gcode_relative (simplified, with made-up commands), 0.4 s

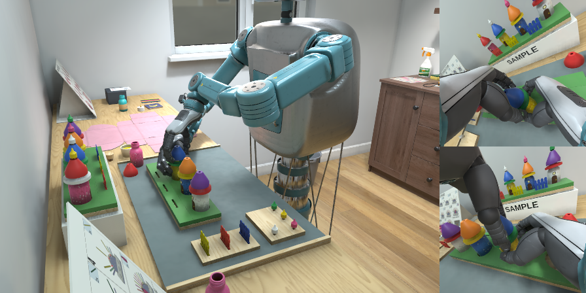R 493 82 60, 0 87 -50, 100 0 0, 37, tips 16 21 124, 21 73 125, 5 73 125. L 490 80 110, 4 2 -100, -85 -52 -5, 58, tips 15 -10 125, 21 -83 126, 4 -83 125. Base. Camera 753 1012 520, -37 -85 -37, -92 40 -1

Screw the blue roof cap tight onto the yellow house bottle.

T1 G91 G1 X0.0 Y0.0 Z0.0 A0.0 B0.0 C0.0 S22.3
T2 G91 G1 X1.5 Y1.3 Z-0.7 A0.0 B0.0 C0.0 S49.7
T2 M100 (thumb) 0.3 -6.4 0.0
T2 M100 (index) 0.0 5.4 0.0
T2 M100 (middle) 0.0 6.2 0.0
